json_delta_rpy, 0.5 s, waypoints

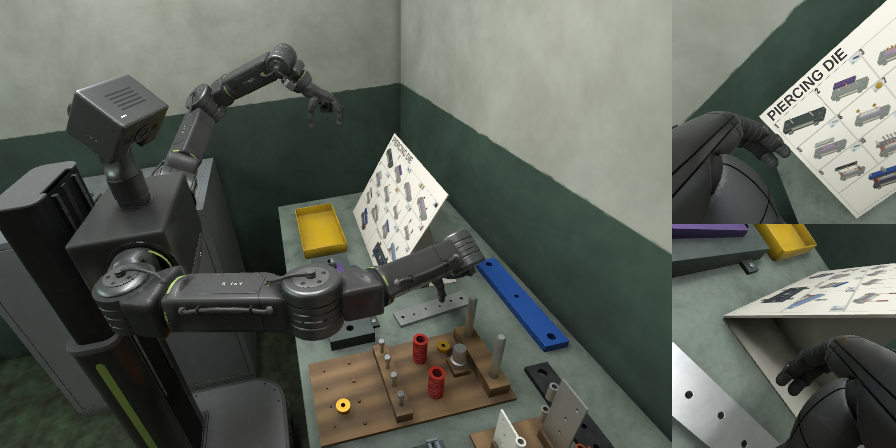R 649 -127 60, 14 2 -99, -13 99 0, 56, tips 13 5 105, 20 74 105, 5 74 105, -8 34 56, -18 33 50. L 500 329 334, 0 0 -100, -100 0 0, 65, tips 13 0 104, 20 -78 105, 5 -78 105, -8 -34 56, -18 -33 50. Base. Camera 357 -743 680, 11 83 -54, 98 -19 -9

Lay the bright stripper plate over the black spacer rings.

{"right": {"position": {"x": -0.2, "y": -1.7, "z": -52.2}, "rotation": {"roll": -0.2, "pitch": -0.3, "yaw": -0.6}, "thumb": {"thumb_x": 0.1, "thumb_y": -0.3, "thumb_z": 0.0}, "index": {"index_x": 0.7, "index_y": -0.1, "index_z": -0.1}, "middle": {"middle_x": 0.0, "middle_y": 0.5, "middle_z": 0.0}, "ring": {"ring_x": -0.1, "ring_y": 0.0, "ring_z": 0.0}, "little": {"little_x": 0.2, "little_y": 0.0, "little_z": 0.1}}, "left": {"position": {"x": 0.3, "y": -0.1, "z": -0.2}, "rotation": {"roll": 0.0, "pitch": 0.1, "yaw": 0.0}, "thumb": {"thumb_x": 0.1, "thumb_y": 0.6, "thumb_z": 0.0}, "index": {"index_x": 0.0, "index_y": -0.6, "index_z": -0.1}, "middle": {"middle_x": 0.0, "middle_y": 0.1, "middle_z": 0.0}, "ring": {"ring_x": -0.1, "ring_y": 0.2, "ring_z": -0.6}, "little": {"little_x": 0.5, "little_y": -0.1, "little_z": -0.8}}, "base": {"forward": 0.2, "left": 0.0, "turn_left": 0.0}}
